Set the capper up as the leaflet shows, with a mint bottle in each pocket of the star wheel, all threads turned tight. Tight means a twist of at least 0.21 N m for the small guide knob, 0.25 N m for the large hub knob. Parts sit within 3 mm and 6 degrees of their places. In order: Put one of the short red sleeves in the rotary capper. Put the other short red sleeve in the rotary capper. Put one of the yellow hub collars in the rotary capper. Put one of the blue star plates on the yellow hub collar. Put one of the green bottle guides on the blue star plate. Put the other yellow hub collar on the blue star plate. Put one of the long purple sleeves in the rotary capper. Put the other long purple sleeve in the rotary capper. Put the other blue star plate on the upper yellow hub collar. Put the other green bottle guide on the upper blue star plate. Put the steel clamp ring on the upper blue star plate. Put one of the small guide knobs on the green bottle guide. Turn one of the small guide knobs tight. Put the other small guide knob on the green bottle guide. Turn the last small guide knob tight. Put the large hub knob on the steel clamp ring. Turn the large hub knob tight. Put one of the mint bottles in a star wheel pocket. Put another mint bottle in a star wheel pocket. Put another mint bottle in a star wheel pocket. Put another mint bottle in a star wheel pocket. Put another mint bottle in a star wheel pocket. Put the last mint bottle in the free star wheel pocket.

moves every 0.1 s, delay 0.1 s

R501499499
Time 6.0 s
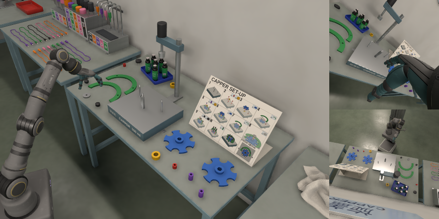C539 R414696537500600500593500537081t513490603i518589604m503590605e368697467

R501500499
Re500494495
Re500488490
Re499483487
Re499479485
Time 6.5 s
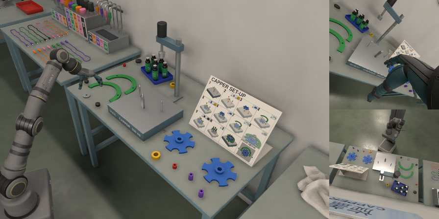C539 R414696537500600500593500537081t513490603i518589604m503590605e368695466

Re498477484
R500500499e498474484
Re497473484
Re497471485
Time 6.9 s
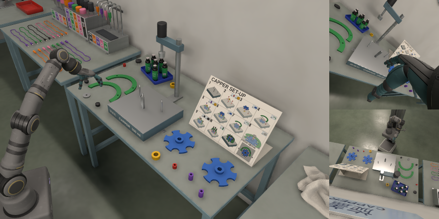C539 R414696537500600500593500537081t513490603i518589604m503590605e367688461

Re496470486
R501500499e496469487
Re496468488
Re496468489
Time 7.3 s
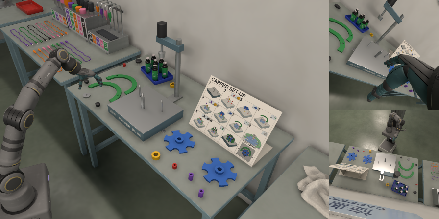C539 R414696537500600500593500537081t513490603i518589604m503590605e366679456

Re496468490
Re497468492
R501500499e497469493
Re498470494
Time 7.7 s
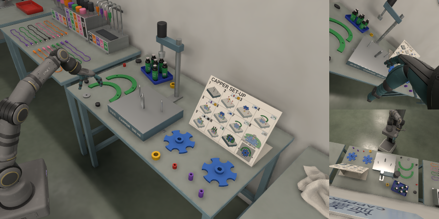C539 R414696537500600500593500537081t513490603i518589604m503590605e365668453

Re498471495
Re498471496
Re499471497
Re499471498
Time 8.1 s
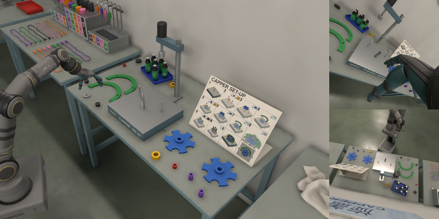C539 R414696537500600500593500537081t513490603i518589604m503590605e364658451

Re500472499
Re500472499
Re500472500
R501499499e501472501
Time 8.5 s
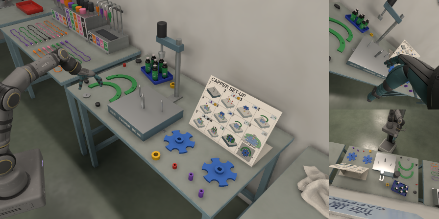C539 R414696537500600500593500537081t513490603i518589604m503590605e364649451

Re501473501
Re502474502
Re502478502
R500499499e502482502
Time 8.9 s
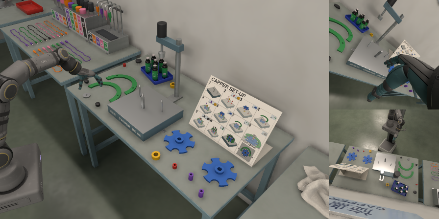C539 R414696537500600500593500537081t513490603i518589604m503590605e364640451

Re501486502
Re501488501
hold
Re501493501
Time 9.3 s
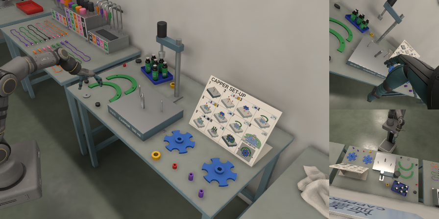C539 R414696537500600500593500537081t513490603i518589604m503590605e365635452

hold
R501498499
hold
hold
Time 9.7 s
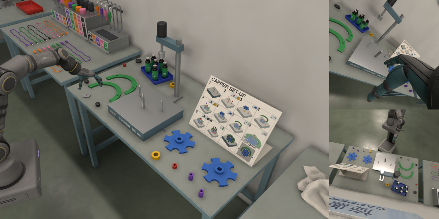C539 R414696537500600500593500537081t513490603i518589604m503590605e365633452

hold
hold
Ri501500500m501500500
Ri502500500m502500500
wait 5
R507506503500498500500t500501500i500497501m500499500
R513513507501496499500t500507502i500494502m500496501
R520523511501494499500t500504501i500496501m500495500
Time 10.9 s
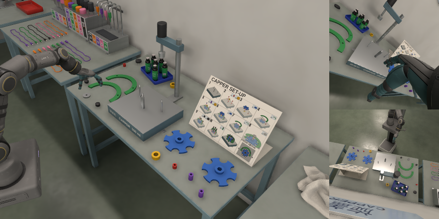C539 R414696537500600500593500537081t513490603i520588604m505589605e365633452

R522530512501493499500t500510502i500496501m500497500
R523534513501493499500t500502500i500500499m500500499
R523537513501493498500t500503500i500497500m500496500
R523537513501494498500t500501499i500497499
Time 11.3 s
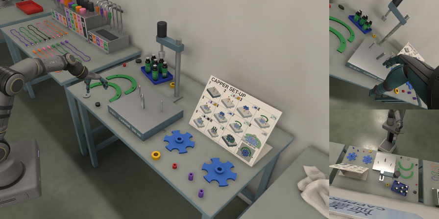C539 R421705541501600500590499544073t513498605i520583606m505585605e370637457

R523538513501495498500t500503500i500496500m500495500
R523538512501496498500t500503500i500496500m500495500
R523538513t500504500i500495500m500495500
R523537513502499498500m500495500
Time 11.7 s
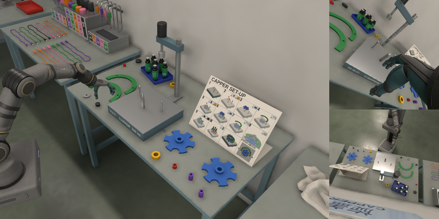C539 R428717546503600501587496550067t513500605i520579605m505580605e376643463

R522537513t500503500i500496500m500495500
R522537513502500498500t500504500i500497500m500495500
R522537512501501498500t500504500m500498500
R522535512t500514499i500493500m500494499
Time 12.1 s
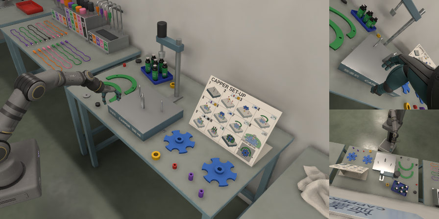C539 R436730551505600503586494550057t513504605i520573605m505574605e381652469

R519532511501502499500t500502500i500497500m500497500
R514522507t500506500i500496500m500495500
R507511503501501499500t500497500i500501500m500500501
Rm500501500
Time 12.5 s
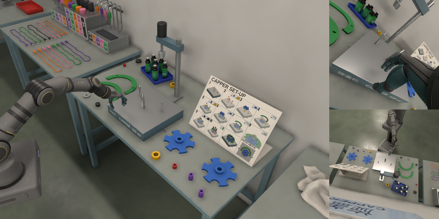C539 R442741555506600503587493549045t513511605i519569605m505569605e384663475

hold
hold
Rt500499500
hold
hold
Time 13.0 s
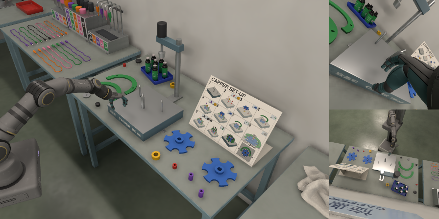C539 R443741555507600503587492549048t513509605i520570605m505570605e384664475

hold
R501499499
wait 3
R500499499 B502501501
B506505504
B513511508
R501500500 B520518512
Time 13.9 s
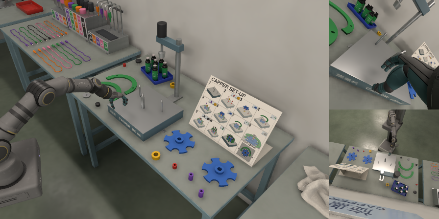C539 R443741557507600504587492549048t513509605i520570605m505570605e385663476

B528524516
B534529520
B540534524
B544539527
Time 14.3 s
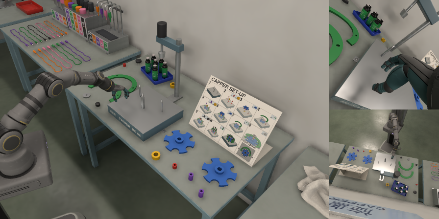C539 R443741576507600504584492553048t513509605i520570605m505570605e388663490

B548543530
B551546532
B554548534
B556549535
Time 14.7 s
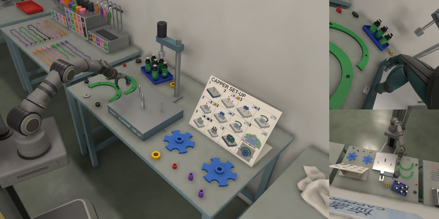C539 R441741608507600505579492560048t513509605i520570605m505570605e394663517

B557550535
B557550534
B555549534
B553547533
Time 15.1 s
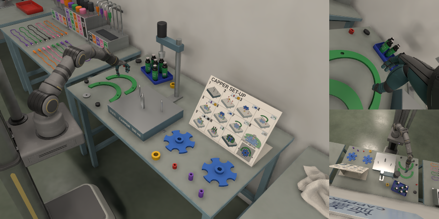C539 R436741646506600505573492568048t513509605i520570605m505570605e398663550

B550544531
B547540528
B542536526
B536532522
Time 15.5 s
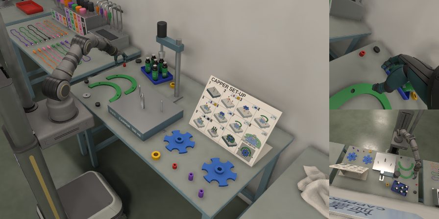C539 R429742677506600505567492574048t513509605i520570605m505570605e398663580

B530526519
B524520515
B517514511
B510509505
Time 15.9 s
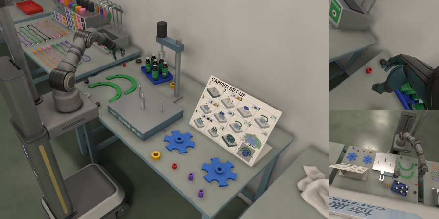C539 R423742695505600506563492577048t513509605i520570605m505570605e397663598

hold
hold
hold
R503503502t500502500i500499500m500499500
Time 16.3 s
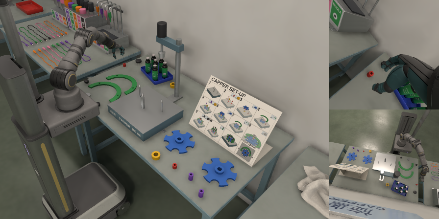C539 R422741698505600506563492577048t513509605i520570605m505570605e397663602

R505508506500499500500t500507500i500497500m500497500
R510515511501498500500t500501500i501500500m500499500
R514521516t500508499i500496499m500496499
R517526519502498499500t500501500i500498500m500498500
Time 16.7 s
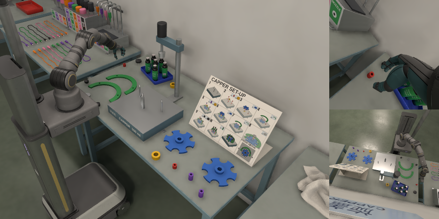C539 R424744700505600506562492578043t513513605i520568605m505568605e398666603

R518528520502498499500t500504500i500498500m500498500
R515527517502498499500t501511498i500494500m500494499
R512525513502498499500t500499500i500499500m500499500
R507517508t500507499i500495500m500496500
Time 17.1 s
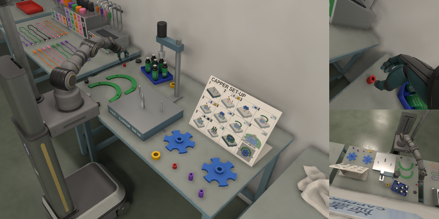C539 R429753706506600508560490579030t513521604i520563605m505563604e400681607

Rt499495501i501500500m500500501
R502502501i501500500
Ri500501500
hold
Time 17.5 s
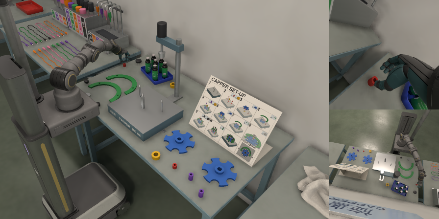C539 R430757708506599509559489580033t513517604i521563605m505563605e400689608

hold
R499504497
R498510496500499500500t500501500i500498500m500498500
R498515495t501505500
R499517496t500503500
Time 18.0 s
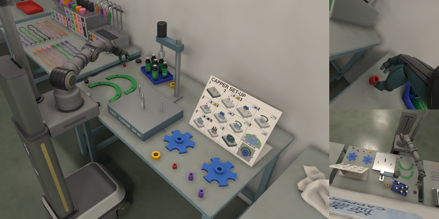C539 R430759707507599509559489580033t512517605i520562605m505562605e400689608

R500514498t500505500i500495500m500495500
R500510499t500505500
Ri500495500m500495500
Rt500504500i500495500m500495500
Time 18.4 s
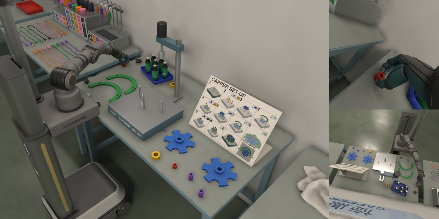C539 R429764707506599509559489580022t513522605i520557605m505557605e399691608

Rt500504500i500495500m500495500
Rt500505500i500495500m500495500
Rt500502500i500499500m500499500
Rt501508497i499497498m500497498
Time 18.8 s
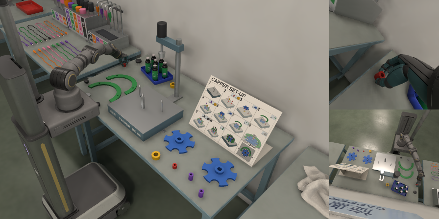C539 R429764707507599509559489580016t513524605i521553606m505553606e399692608

Rt501515495i498494498m500494497
Rt502518493i498491497m500492496
Rt501517494
hold
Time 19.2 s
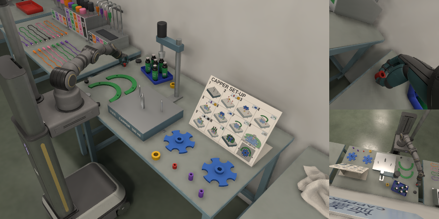C539 R429764707506599509559489580014t513527604i520554605m505553605e399692608

Ri499490497m500492497
R500499500
hold
hold
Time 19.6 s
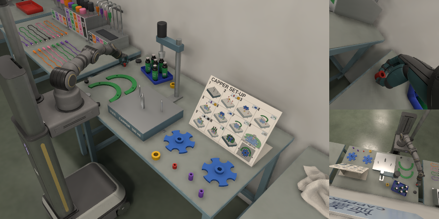C539 R429764707507599509559489580014t513526604i520553605m505553605e399692608

hold
R502491494500504501500
R505482486500509501500
R510475472500516500500
R514475458500520500500
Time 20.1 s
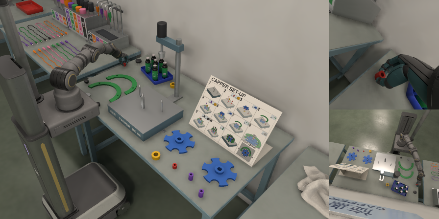C539 R430762706506599509562490578014t513526604i521553605m505553605e399688608

R518476447500524500500
R521476441499525500500e490445485
R522475439499526500500
R522475439499525500500
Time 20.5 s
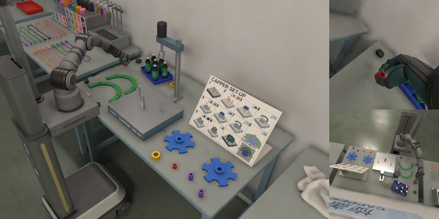C539 R435754691508599507578489561014t513526604i521553605m505553605e396669605

R521475439499525500500
R521474438499525500500
R521473438499525500500
R521472437499525500500
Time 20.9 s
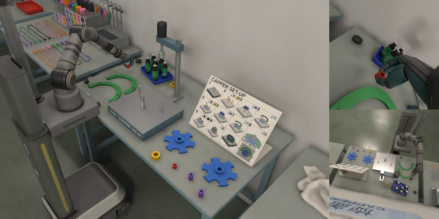C539 R441747674510599505591489540014t513526604i521553605m505553605e393655598

R521471437499525500500
R522471436499525500500
R522472435499524500500
R523474434499524500500
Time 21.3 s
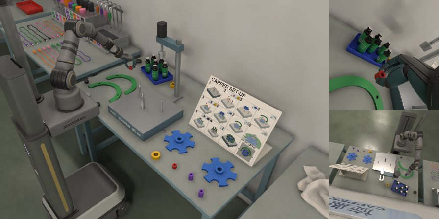C539 R449736651511599502599489510014t513526604i521553605m505553605e392644589

R523477433499523500500
R523480433499523501500
R523483432500523501500
R524486432500523501500
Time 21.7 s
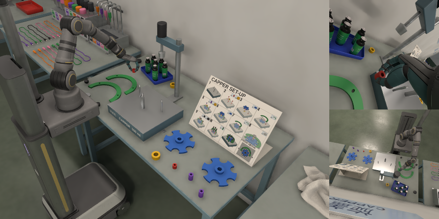C539 R457729629511599499598489483014t513526604i521553605m505553605e392637579

R524489432499524500500
R524493434499524500500
R520497441499523500500
R517501453500521500500
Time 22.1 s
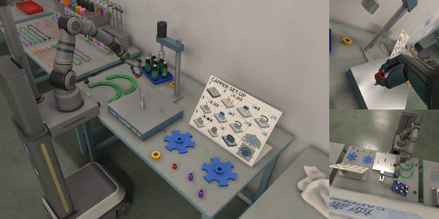C539 R464725610509600497592490461014t513526604i521553605m505553605e393633572

R511502470500515500500
R506502485
hold
R500500499499500500500
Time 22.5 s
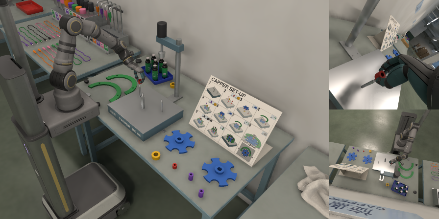C539 R469725595508600495580490441014t513526604i521553605m505553605e395633571

hold
hold
R498503500501500500500
R496507500
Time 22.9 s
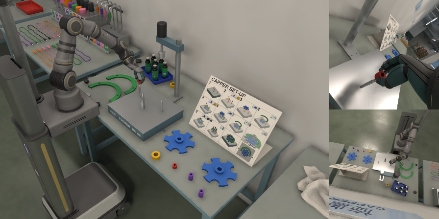C539 R469725594508599494580490441014t513526604i521553605m505553605e395633571

R496512499502500500500
R498516500
R500524499
R501531500
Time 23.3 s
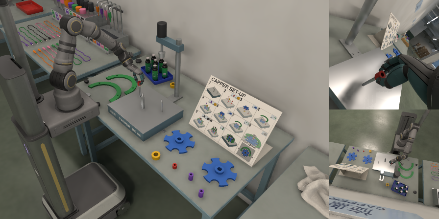C539 R468728594508600495580490441014t513526604i521553605m505553605e395633572

R501538500
R500540500e513518522
R500539500
R500534500t501512496i499493498m499493497
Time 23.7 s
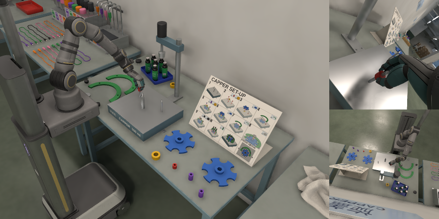C539 R468739594508600495580490441014t513526604i521553605m505553605e398638579

R500524500t500504499i500498499m500498499
R500513500t500499500i500501500m500501500
Rt500499500i500501500
Rt500499500i500502500m500502500
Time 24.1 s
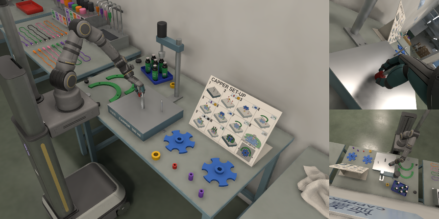C539 R468748594509600495580490441016t513525604i521554605m505554605e400642583

Rt500498500i500503500m500502500
Rt500495500i500505500m500506500
Rt500495500i499504500m500505500
Ri499503500
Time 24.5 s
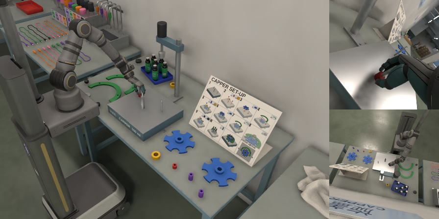C539 R468748594508600496580491441022t513522604i521557605m505557605e401642583

hold
R499497501
R499487501
R499472501
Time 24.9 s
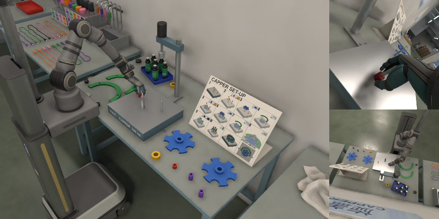C539 R468748594508600496580491441029t512519604i520560605m505560605e401642583

R500456500
R502446496
R504445490
R510451478
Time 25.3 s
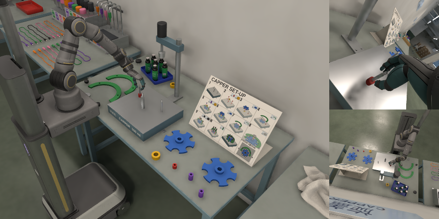C539 R468734594508600496580491441029t512519604i520560605m505560605e397636576

R517460461500501501500
R524471447501502502500t500499500i500501500m500501500
R529482438501503502500
R532491434501503502500
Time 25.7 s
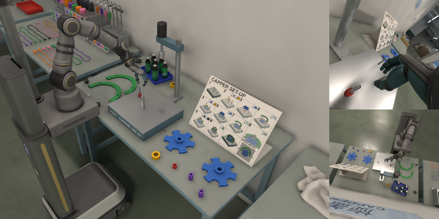C539 R473721582507600496580492440030t512518604i520561605m505561605e394630564

R533498433501504502500
R534503433501504502500t500499500
R534507434500505501500
R534511434500504501500i500501500
